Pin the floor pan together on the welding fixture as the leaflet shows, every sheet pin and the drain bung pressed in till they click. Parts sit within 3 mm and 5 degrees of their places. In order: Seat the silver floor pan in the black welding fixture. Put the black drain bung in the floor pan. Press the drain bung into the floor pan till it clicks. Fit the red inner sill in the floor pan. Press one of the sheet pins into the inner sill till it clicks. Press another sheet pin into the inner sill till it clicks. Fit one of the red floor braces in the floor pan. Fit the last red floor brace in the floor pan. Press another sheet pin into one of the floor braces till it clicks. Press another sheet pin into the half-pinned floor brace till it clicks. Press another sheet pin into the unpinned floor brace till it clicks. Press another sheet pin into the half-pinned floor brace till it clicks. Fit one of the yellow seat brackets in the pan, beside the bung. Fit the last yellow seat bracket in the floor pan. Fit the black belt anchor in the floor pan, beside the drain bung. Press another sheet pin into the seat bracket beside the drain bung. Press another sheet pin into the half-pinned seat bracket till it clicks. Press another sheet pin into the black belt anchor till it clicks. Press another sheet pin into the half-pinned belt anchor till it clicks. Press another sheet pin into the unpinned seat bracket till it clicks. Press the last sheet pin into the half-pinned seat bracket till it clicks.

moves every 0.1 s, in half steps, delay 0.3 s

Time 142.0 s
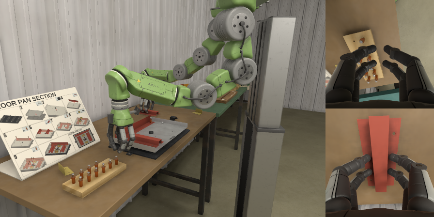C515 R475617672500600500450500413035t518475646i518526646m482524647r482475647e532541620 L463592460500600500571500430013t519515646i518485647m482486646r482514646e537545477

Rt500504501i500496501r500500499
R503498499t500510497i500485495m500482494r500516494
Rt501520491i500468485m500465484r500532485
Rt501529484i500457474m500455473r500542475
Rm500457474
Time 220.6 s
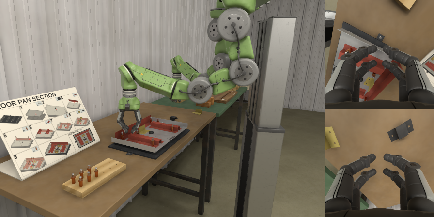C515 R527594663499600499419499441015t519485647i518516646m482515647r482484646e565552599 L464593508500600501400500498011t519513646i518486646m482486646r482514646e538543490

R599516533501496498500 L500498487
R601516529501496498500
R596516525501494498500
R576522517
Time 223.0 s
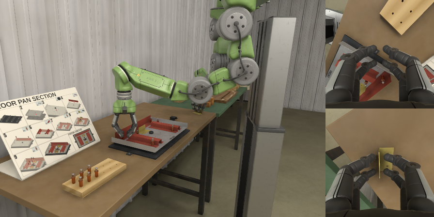C515 R567615678500600500422500437011t519488646i518515646m482514647r482485646e574554601 L462592496500600500401500486011t519513646i518486646m482486646r482514646e537542487

Rt500505500i500496500m500495500
Rt500504500i500496500m500495500r500505500
Rt500503500i500495500m500496500r500505500
Rt500501499i500499499m500498499r500501499
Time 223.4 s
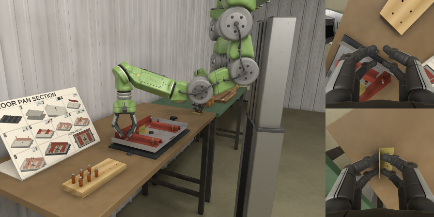C515 R567615678500600500423500437003t519492646i518511646m482509647r482490646e574554601 L462592496500600500401500486011t519513646i518486646m482486646r482514646e537542487

Rt500508496i500488494m500488494r500511494
Rt500516492i500478488m500478487r500521488
Rt500520489i500473484m500472483r500528484
Rr500527484
Rr500526485
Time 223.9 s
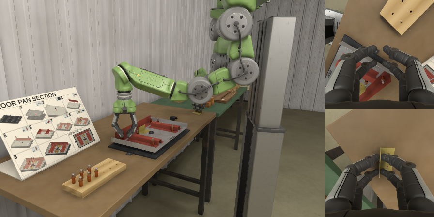C515 R567615678500600500423500437000t519494646i518508646m482506647r482492646e574554601 L462592496500600500401500486011t519513646i518486646m482486646r482514646e537542487

Ri500473484
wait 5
R503496497
hold
hold
hold
R501480498
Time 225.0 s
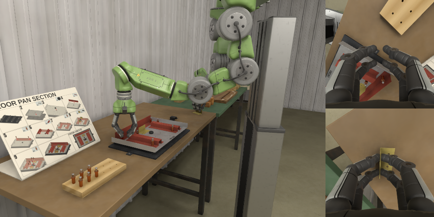C515 R567615678500600500423500437000t519496646i518507646m482505646r482494645e574554601 L462592496500600500401500486011t519513646i518486646m482486646r482514646e537542487

R501460498
R501452498
R502456496
R501472498
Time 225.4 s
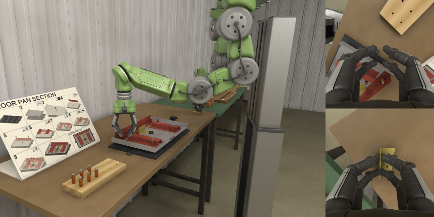C515 R567612678500600500422500437000t519496646i518507646m482505646r482494645e574554601 L462592496500600500401500486011t519513646i518486646m482486646r482514646e537542487

hold
hold
hold
R477496487500492500500
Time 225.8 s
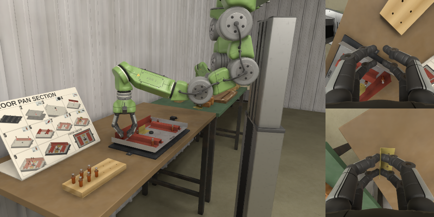C515 R567605678500600500423500437000t519496646i518507646m482505646r482494645e574552601 L462592496500600500401500486011t519513646i518486646m482486646r482514646e537542487

R450494475500482500500
R427494462500474500500
R413494455500470500500
R407494453499468502500
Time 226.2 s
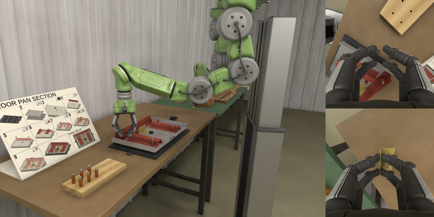C515 R562605676500600500427500432000t519496646i518507646m482505646r482494645e573552600 L462592496500600500401500486011t519513646i518486646m482486646r482514646e537542487

R405494454499466502500
R405494454499466502500
R406494452499466502500
R410494447499466502500
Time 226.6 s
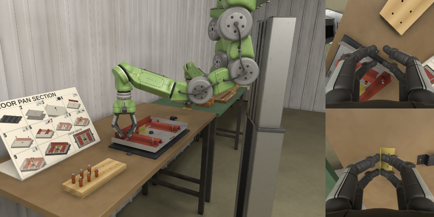C515 R545604667500600500442500418000t519496646i518507646m482505646r482494645e571552596 L461592496500600500401500486011t519513646i518486646m482486646r482514646e537542487

R414494443499466502500
R420492439498464504500
R426488435498464504500
R427482433499464502500
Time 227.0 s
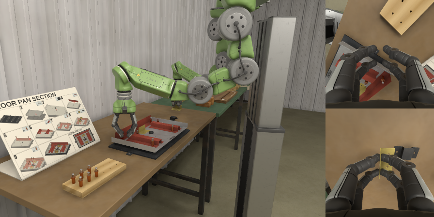C515 R524603656501600500465501406000t519496646i518507646m482505646r482494645e568552594 L462592496500600500401500487011t519513646i518486646m482486646r482514646e537542487

R428474431499464502500
R432468433497464501500
R436464433497464501500
R443470427499464502500
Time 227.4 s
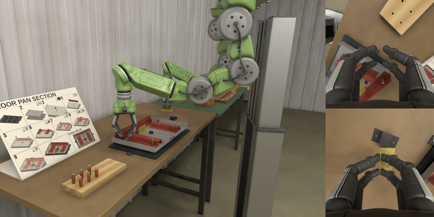C515 R507600642500600500491500400000t519496646i518507646m482505646r482494645e565551592 L462592496500600500401500486011t519513646i518486646m482486646r482514646e537543487

R449480424499464502500
R456488420497464501500
R463492419497464501500
R463492419499464502500
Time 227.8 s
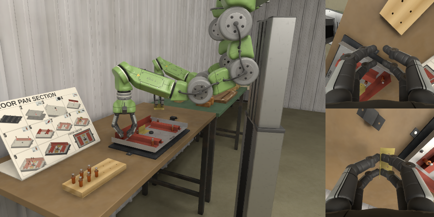C515 R494594627500600500519500402000t519496646i518507646m482505646r482494645e560548591 L461592496500600500401500487011t519513646i518486646m482486646r482514646e537542487

R465492418500464500500
R474494413498464499500
R488494406497464501500
R512494402497466501500
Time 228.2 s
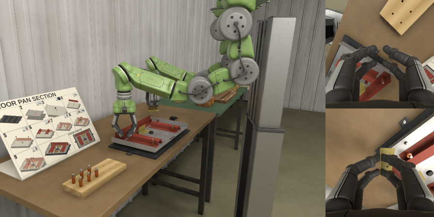C515 R484592607501600500548500412000t519496646i518507646m482505646r482494645e556547587 L462592496500600500401500486011t519513646i518486646m482486646r482514646e537543487

R534494403499470502500
R545498402499472502500
R549502404498474499500
R546506405498474499500
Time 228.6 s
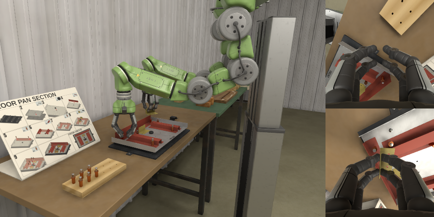C515 R485591586500600500568500427000t519496646i518507646m482505646r482494645e560547582 L461592496500600500401500487011t519513646i518486646m482486646r482514646e537542487

R546512405498474499500
R546518405498474499500
R545524408498474499500
R540534419498478499500
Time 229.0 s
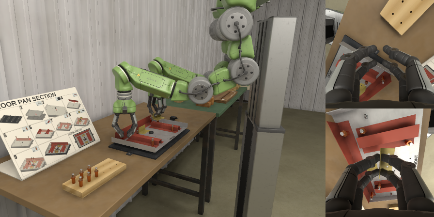C515 R496593565500600500582500442000t519496646i518507646m482505646r482494645e569548580 L462592496500600500401500486011t519513646i518486646m482486646r482514646e537542487

R532544436496482498500
R519550463
R509548486498496499500r500525486
R503530499
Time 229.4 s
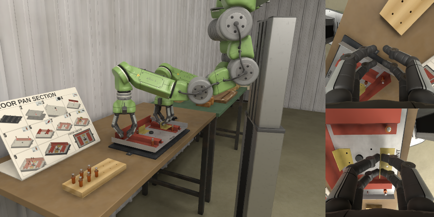C515 R503599549501600501590500456000t519496646i518507646m482505646r482494645e572551580 L461592496500600500401500486011t519513646i518486646m482486646r482514646e537542487

R501510503
hold
hold
hold
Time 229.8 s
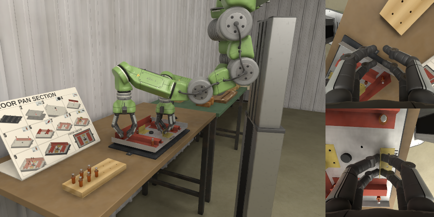C515 R505607546501600500591499459000t519496646i518507646m482505646r482494645e573554580 L461592496500600500401500486011t519513646i518486646m482486646r482514646e537542487

hold
hold
R501500503
hold
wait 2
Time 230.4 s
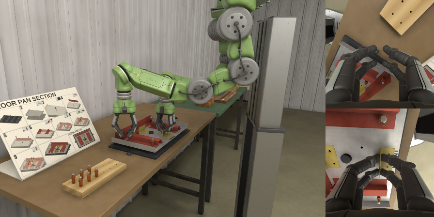C515 R505607546501600500591499459000t519496646i518507646m482505646r482494645e573554580 L462592496500600500401500486011t519513646i518486646m482486646r482514646e537542487

R501500503
R500504504
R501506503498502499500
R502504501
R502504501
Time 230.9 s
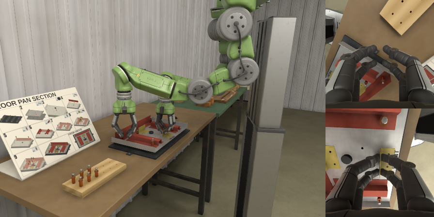C515 R505607547501600499591499459000t519496646i518507646m482505646r482494645e573554580 L462592496500600500401500486011t519513646i518486646m482486646r482514646e537542487

R502504501
hold
hold
hold
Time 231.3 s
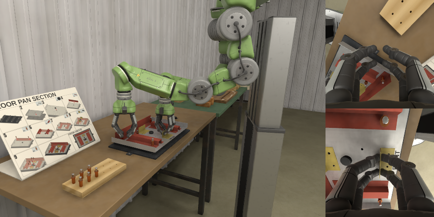C515 R504609547502600499591498458000t519496646i518507646m482505646r482494645e573555580 L461592496500600500401500486011t519513646i518486646m482486646r482514646e537542487

Rt500510495i500485493m500486493r500513494
Rt500499500i500499500m500499500r500501500
Ri500501500m500501500r500499500
Rt500499500i500502500m500501500r500499500
Rt500499499i500502499m500501499r500498499
Rt500498499i500502499m500502499r500498499
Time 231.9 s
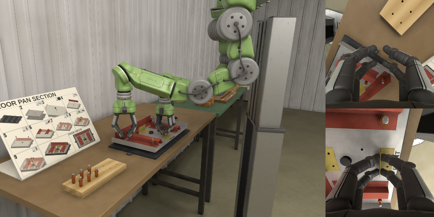C515 R504609547502600499591498458000t519494646i518508646m482506647r482492646e573555580 L461592496500600500401500486011t519513646i518486646m482486646r482514646e537542487

Rt500493500i500505500m500506500r500494500
hold
Ri500502501r500497501
hold
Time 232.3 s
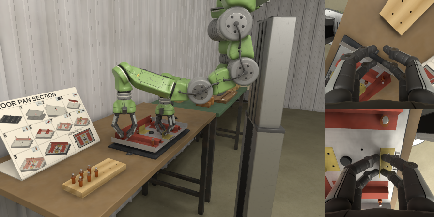C515 R504609547502600499591498458002t519492646i518511645m482508646r482490645e573555580 L461592496500600500401500486011t519513646i518486646m482486646r482514646e537542487

R502492501
R502478501
R502468501
R500464500
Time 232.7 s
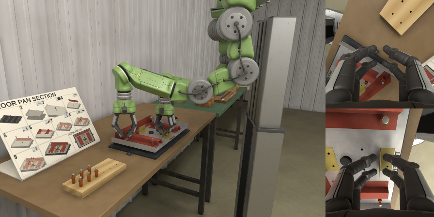C515 R504609547502600499591498458011t519487646i518514646m482513647r482486646e573555580 L461592496500600500401500486011t519513646i518486646m482486646r482514646e537542487

R500472500
hold
hold
hold
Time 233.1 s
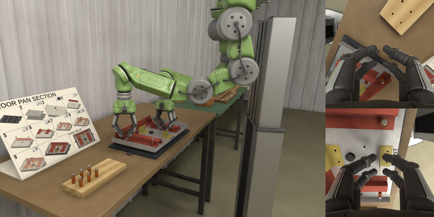C515 R504602547502600499591498458011t519487646i518514646m482514647r482486646e572553580 L462592496500600500401500486011t519513646i518486646m482486646r482514646e537542487

hold
R503488499
R503476499
R503472499
R502476501
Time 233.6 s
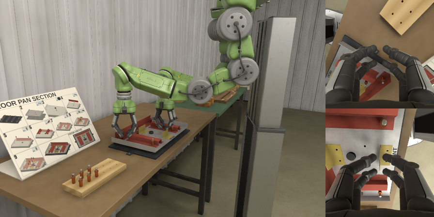C515 R504601547502600499591498458011t519487646i518514646m482514647r482486646e572553580 L461592496500600500401500486011t519513646i518486646m482486646r482514646e537542487

R502486501
hold
R502498501
hold
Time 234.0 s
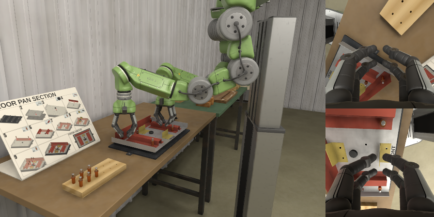C515 R504596547501600499591498458011t519487646i518514646m482514647r482486646e572551579 L462592496500600500401500486011t519513646i518486646m482486646r482514646e537542487

B500500499
B496500491
B490499475
B483498459
B477498446
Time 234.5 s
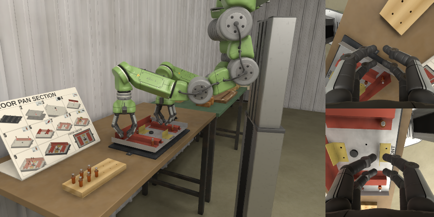C515 R504596547502600499591498458011t519487646i518514646m482514647r482486646e572550579 L461592496500600500401500487011t519513646i518486646m482486646r482514646e537542487

B473498437
B472497433
B473497435
B476498443
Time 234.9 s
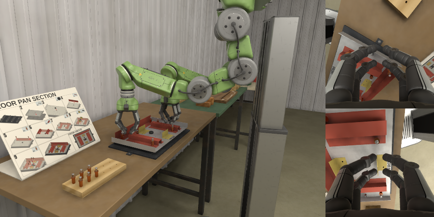C515 R513596556502600499585498448011t519487646i518514646m482514647r482486646e584550581 L465592510501600500400501498011t519513646i518486646m482486646r482514646e539543492

B481499454
B488499470
B495500487
hold
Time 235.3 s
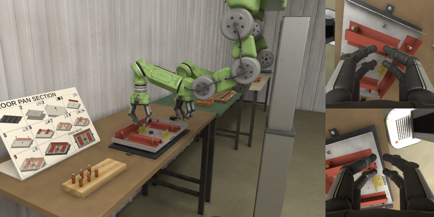C515 R532595569501600498574498433011t519487646i518514646m482514647r482486646e605550580 L476592533500600500401500517011t519513646i518486646m482486646r482514646e544542502

hold
hold
hold
hold
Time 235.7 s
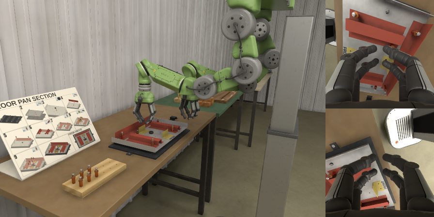C515 R537596572501600498570498429011t519487646i518514646m482514647r482486646e611550579 L479592539500600500402500522011t519513646i518486646m482486646r482514646e546542504

hold
hold
hold
hold
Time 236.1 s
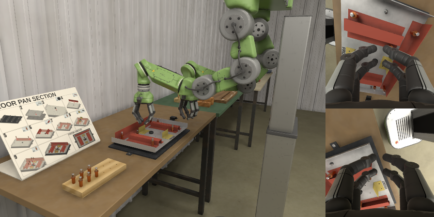C515 R537596572501600498570498429011t519487646i518514646m482514647r482486646e611550579 L478592539500600500402500522011t519513646i518486646m482486646r482514646e546542504

R498478508499504502500 L499476488500496500500
R496462522500512504500t500497500i500503500m500503500r500497500 L498458471500492500500
R489478552499528506500t500491500i500509500m500509500r500491500 L494470438500482500500
R480504581499542511500t500486500i500514500m500514500r500486500 L490494407500474500500
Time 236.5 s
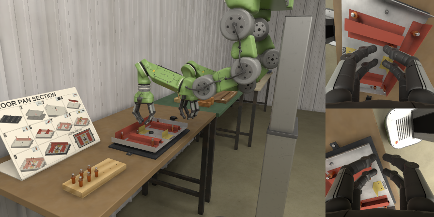C515 R537596572501600498570498429011t519487646i518514646m482514647r482486646e611550579 L479592539500600500402500522011t519513646i518486646m482486646r482514646e546542504

R474518594500548513500t500488500i500512500m500512500r500488500 L484506396500470500500
R473522596500550513500 L483510393500468500500
R472522597500552513500 L483510393498468499500
R472520597500550513500 L483510393497470501500
